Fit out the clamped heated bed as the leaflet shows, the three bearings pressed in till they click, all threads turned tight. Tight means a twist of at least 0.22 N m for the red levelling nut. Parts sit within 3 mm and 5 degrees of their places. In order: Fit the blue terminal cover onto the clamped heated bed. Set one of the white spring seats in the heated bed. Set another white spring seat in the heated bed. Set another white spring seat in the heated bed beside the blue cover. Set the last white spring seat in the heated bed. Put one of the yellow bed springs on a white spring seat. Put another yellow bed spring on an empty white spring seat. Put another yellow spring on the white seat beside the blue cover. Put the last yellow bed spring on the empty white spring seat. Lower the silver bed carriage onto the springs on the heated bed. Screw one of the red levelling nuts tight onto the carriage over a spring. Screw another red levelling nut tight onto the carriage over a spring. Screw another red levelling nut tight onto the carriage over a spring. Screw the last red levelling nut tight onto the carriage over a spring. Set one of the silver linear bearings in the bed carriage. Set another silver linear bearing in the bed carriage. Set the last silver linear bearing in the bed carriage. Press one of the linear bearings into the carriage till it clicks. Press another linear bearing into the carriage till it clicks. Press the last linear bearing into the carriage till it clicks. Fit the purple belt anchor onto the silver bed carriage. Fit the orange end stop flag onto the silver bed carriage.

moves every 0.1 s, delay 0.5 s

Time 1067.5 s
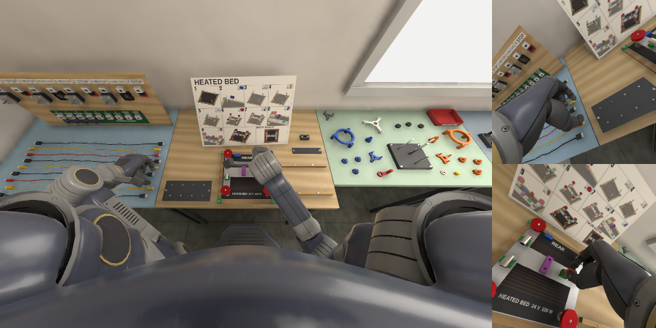C563 R512647323500600496507504600000t515537624i516554626m507545563r490543556l478542551e555630243 L417633309501600500498500400021t515478624i516428626m506457574r490460566l479461559e454629240 E500563

R500507499t501505499i501493498
Rt500502499i500498499
Rt500499500i500501500
Rt500498500i500502500
Rt500497500i499503500
Rt500496500i499504500
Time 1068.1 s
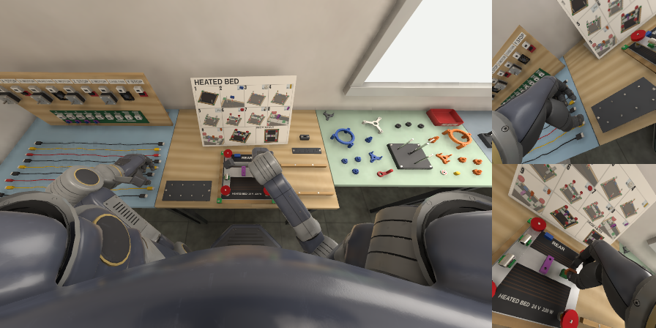C563 R512648323500600496508504600000t515537624i516554626m507545563r490543556l478542551e555630243 L417633309501600500498500400021t515478624i516428626m506457574r490460566l479461559e454629240 E500563

Rt500492500i499510500m500501503r500498504l500498504
Rt500494500m500499504r500499503l500499503
Rm500499508r500498507l501498505
Rm500499505r500500504
